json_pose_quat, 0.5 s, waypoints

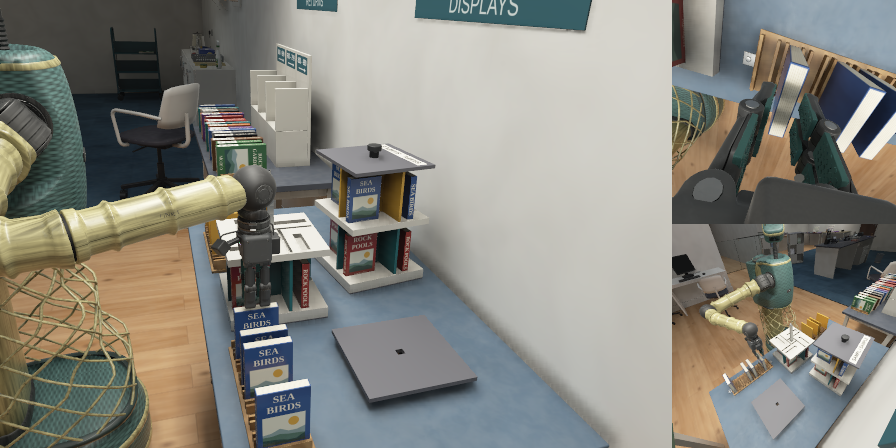R 509 -660 172, 0 0 -100, -9 -100 0, 27. Base. Camera 275 -1562 725, 38 84 -39, 92 -40 4
{"arm": {"position": [0.509, -0.660, 0.172], "rotation": [0.002, -0.999, 0.047, 0.000], "gripper": 0.027}, "base": [0.000, 0.000, 0.000]}

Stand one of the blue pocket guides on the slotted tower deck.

{"arm": {"position": [0.508, -0.663, 0.137], "rotation": [0.004, -0.999, 0.047, 0.000]}, "base": [0.000, 0.000, -0.001]}
